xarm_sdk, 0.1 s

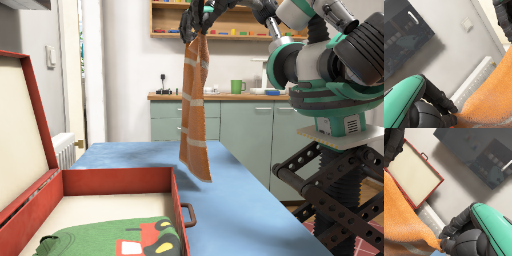R 502 -54 425, 27 13 -95, 87 40 30, 0, tips 15 45 123, 22 55 127, 5 40 121, -13 47 121, -28 49 109. L 503 166 428, 28 -13 -95, -87 39 -31, 0, tips 15 -39 125, 22 -53 127, 5 -51 127, -13 -47 122, -28 -49 109. Base. Camera 629 936 304, -13 -98 -17, -99 13 1
right.set_servo_cartesian([502.2, -53.7, 425.0, 162.3, -0.3, 114.8])
right.set_gripper_position(0)
right.move_thumb(15.5, 45.1, 123.4)
right.move_index(22.2, 55.2, 126.8)
right.move_middle(4.8, 40.2, 121.5)
right.move_ring(-13.0, 46.8, 121.3)
right.move_little(-27.9, 48.9, 109.1)
left.set_servo_cartesian([502.5, 165.8, 428.1, -162.0, -0.3, -114.6])
left.set_gripper_position(0)
left.move_thumb(14.6, -39.3, 124.8)
left.move_index(21.9, -53.4, 126.6)
left.move_middle(4.9, -51.3, 126.5)
left.move_ring(-12.6, -46.8, 121.9)
left.move_little(-27.9, -49.2, 109.0)
base.move(0.0, 0.0, 0.0)

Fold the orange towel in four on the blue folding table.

right.set_servo_cartesian([502.4, -46.5, 425.7, 162.2, -0.4, 114.9])
right.move_thumb(20.9, 80.7, 101.5)
right.move_index(18.5, 29.0, 114.4)
right.move_middle(5.2, 36.0, 118.8)
right.move_ring(-13.0, 46.7, 121.3)
left.set_servo_cartesian([502.7, 171.9, 428.7, -161.9, -0.3, -114.6])
left.move_thumb(20.8, -79.9, 101.4)
left.move_index(18.0, -25.2, 112.5)
left.move_middle(5.0, -38.3, 119.2)
left.move_ring(-12.6, -47.5, 121.1)
base.move(-0.2, -6.1, 0.0)
